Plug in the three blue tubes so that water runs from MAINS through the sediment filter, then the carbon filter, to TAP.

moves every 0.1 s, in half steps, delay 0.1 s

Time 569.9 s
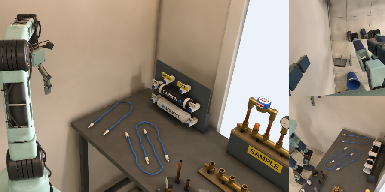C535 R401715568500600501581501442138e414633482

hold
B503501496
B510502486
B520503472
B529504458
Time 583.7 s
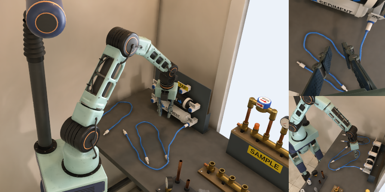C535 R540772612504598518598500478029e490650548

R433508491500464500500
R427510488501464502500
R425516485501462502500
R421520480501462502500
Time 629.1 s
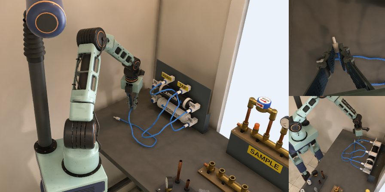C535 R502785643507598516591500458012e458663574

R542506538500550500500
R551514546500532500500e512560542
R542516538503516500500
R528510524
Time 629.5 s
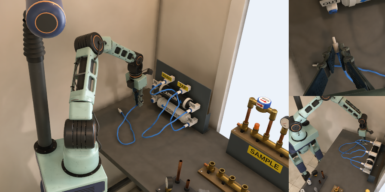C535 R511787651512599511569499428012e456674582

R511502509502500499500
R503500503
hold
R502500499
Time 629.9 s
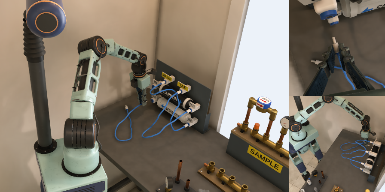C535 R514788654513598512567500426012e458677584

hold
hold
R514502504500502500500
R526502507
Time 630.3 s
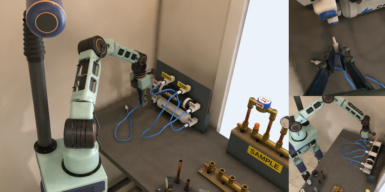C535 R514788654513598512567500426012e458677584

R529504510498502501500
R520502512
R516500513
R516500513502500499500
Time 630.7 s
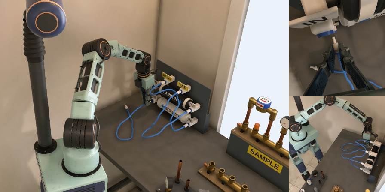C535 R520788657513599511566500425012e463682586

R517498511503502497500
R519496513503502497500
R524494516505500496500
R530494520508500494500
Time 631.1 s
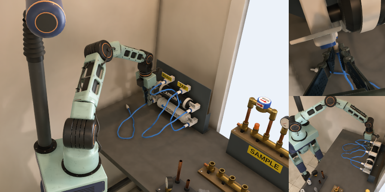C535 R522789658513598511566500425012e465683587

R531492521
R536490524508500491500
R534490521
hold
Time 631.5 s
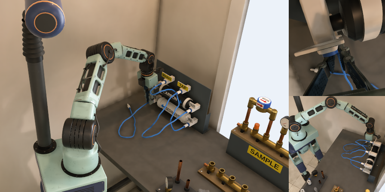C535 R524789660513598512566500425012e467685587

hold
R522492513505502493500
R512496508503502497500
R503498503502502499500
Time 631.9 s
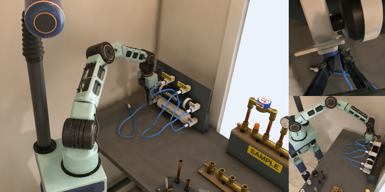C535 R524789660513598512566500425012e467685587

R496500498500500500500
R495500497498500501500
hold
hold
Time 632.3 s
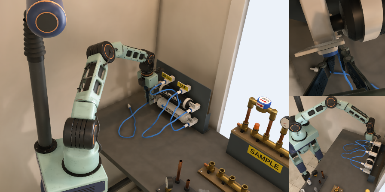C535 R524789660513598512566500425012e466684587

R500498500500500500500
hold
hold
hold
R500500500
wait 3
R500500500500500500517
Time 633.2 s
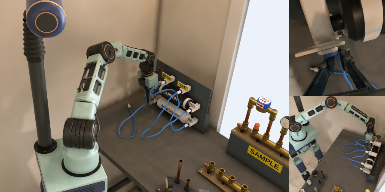C535 R524789660513598512566500425012e467685587

hold
hold
hold
hold
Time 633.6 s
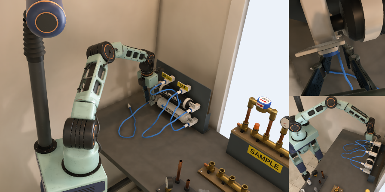C535 R524789660513598512566500425029e466685587

R492488494
R480470485498500501500
R467460483498486501500
R458462488500464500500
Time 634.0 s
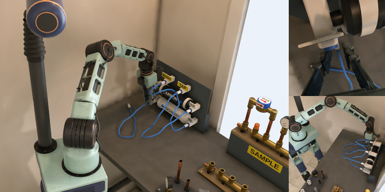C535 R522786659512599511566500425029e465681586

R455476496500448500500
R457492505498438501500
R459502511498434501500
R459504511498432501500
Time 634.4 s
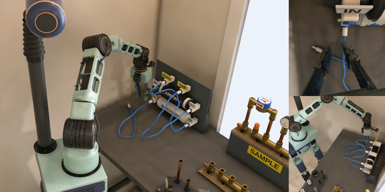C535 R512780657508599515589500454029e464672581

R458504509498432501500e515496496
R459506511500430500500e513500497
R463518512500440500500
R469534513500452500500
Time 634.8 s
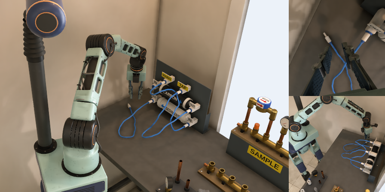C535 R503781660500599517600500504029e467671579

R479540510498470501500
R491534508500486500500
R497520503
R500508500
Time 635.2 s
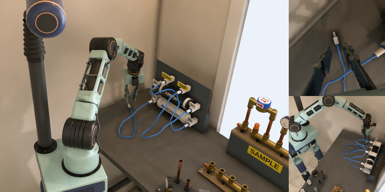C535 R499788662496599516596500529029e470675582

hold
hold
R500502500
R500518503501502502500
R498536507
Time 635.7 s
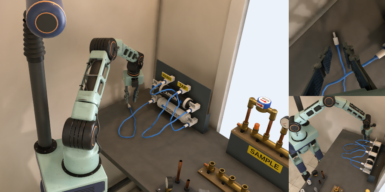C535 R499789662496599516596499529029e470676582

R499548508503500500500
R498550510504500502500
R498538507
R500524506
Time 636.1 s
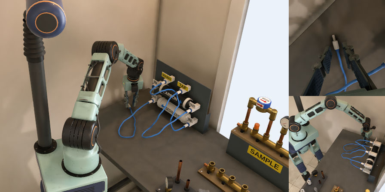C535 R498799663495598518596500528029e472681584

R498512501
hold
hold
R500502500500500500490
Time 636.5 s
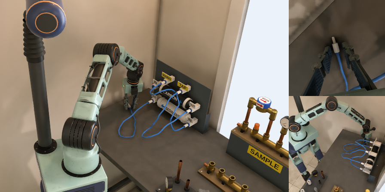C535 R498802664495598518596500528029e472683585

R500502500500500500490
R500502500500500500490
R500502500500500500480
hold
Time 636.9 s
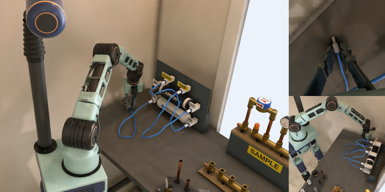C535 R498802664494598518596500528017e472683585

hold
hold
hold
hold
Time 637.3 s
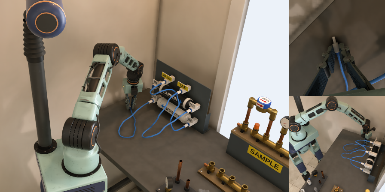C535 R498802664494598518596500528012e472683585

hold
R500480500
R502456499500504500500
R508430494499518498500
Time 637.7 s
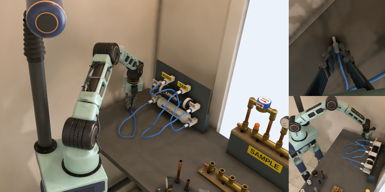C535 R498799664495598518596500527012e472683585

R514422486499536498500e468452480
R520428480500552500500e462454480
R525442477500560500500
R528446474497566500500
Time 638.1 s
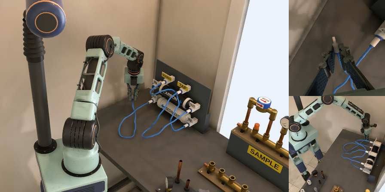C535 R502784661500598519600500497012e467673580

R528448474497566500500
R526448475498566501500
R526448475500566500500
R526456481499556498500
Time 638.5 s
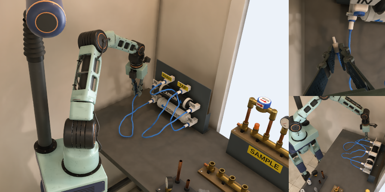C535 R508772655508598516586501449012e460667577

R524466488497544500500
R524478501498528501500
R521490509500514500500
R514498507
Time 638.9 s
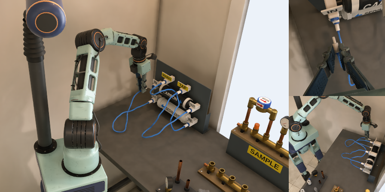C535 R513766654513598512568500427012e457666577

hold
hold
hold
R514500504
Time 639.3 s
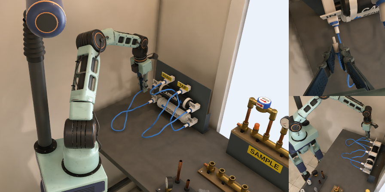C535 R514766654513598512567500426012e458667577

R528500508e515516511
R529500510
R522500510
R517500511500502500500
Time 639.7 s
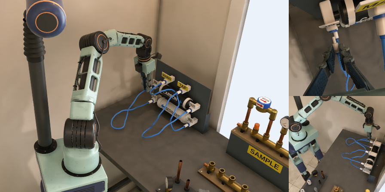C535 R519766656513598512567500426012e461670579

R516500513
R516500513502500499500
R519496513505500496500
R524494516506500495500
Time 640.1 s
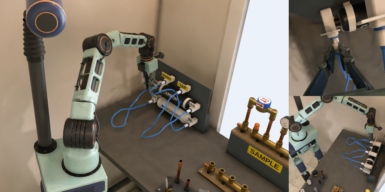C535 R522766658513599511567500426012e464673581

R531492521506500492500
R532490523506500492500
R537490526508500491500
R539490525
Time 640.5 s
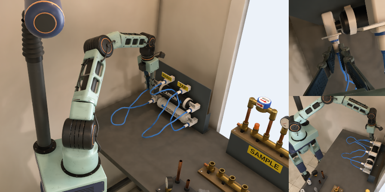C535 R523766659513598511567500426012e465675582

hold
hold
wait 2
R522492513508502494500
R512494508505502496500
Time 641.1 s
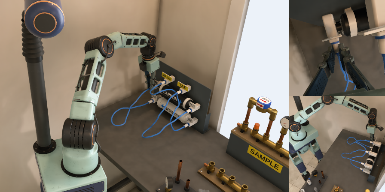C535 R524766660513598512567500426012e466676582

R503496503502502499500
R496496498498500501500
R496498498
hold
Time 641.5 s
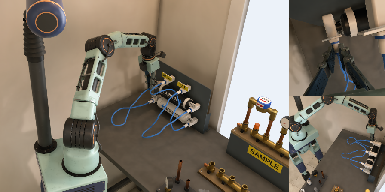C535 R524766660513599512567500426012e466675582

R496498498
hold
R499498498500500500500
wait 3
R500500500
hold
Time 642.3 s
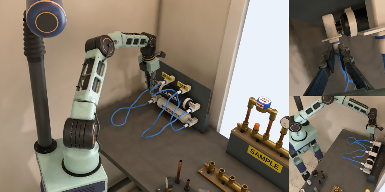C535 R524766660513598512567500426012e466675582

hold
hold
R500500500500500500517
hold
hold
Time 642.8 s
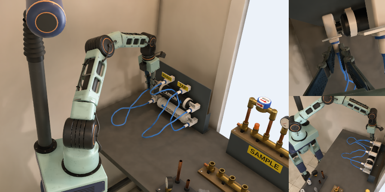C535 R524766660513598512567500426016e466675582

hold
hold
R493490495
R483472486498500501506
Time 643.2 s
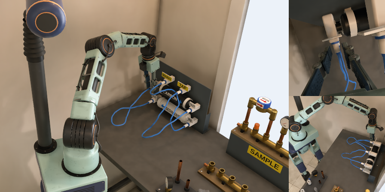C535 R524766660513598512567500426029e466675582

R472452476
R464438470500500500517
R456428464
R451426457498500501518
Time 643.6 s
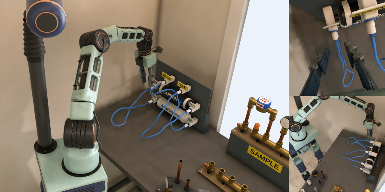C535 R517755654513598512567500426046e461666577

R451428455
R451426455498500501515
R454434458
R460442465498502501505e473466455
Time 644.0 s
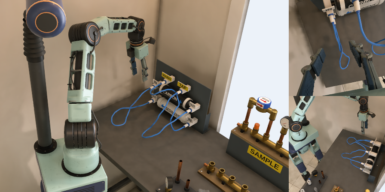C535 R507738644512599512567501426068e454653564

R471458475
R481474484
R492488491
R497496497
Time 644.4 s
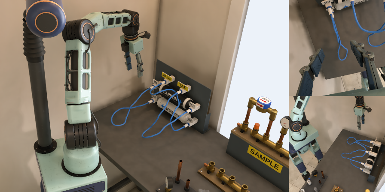C535 R501730639512599512567500426070e450647556

hold
hold
hold
hold
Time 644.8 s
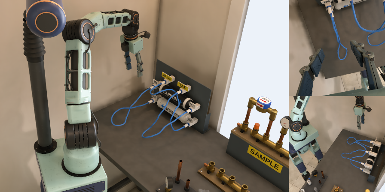C535 R501730639512599511567500425070e450647556

hold
hold
hold
hold
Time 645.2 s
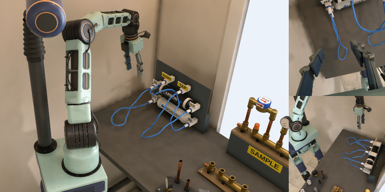C535 R501730639512599511567500425070e450647556

hold
hold
hold
hold
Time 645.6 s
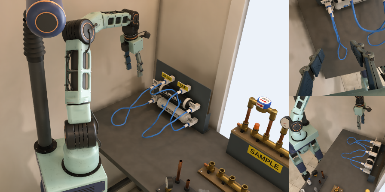C535 R501730639512599511567500425070e450647556

done
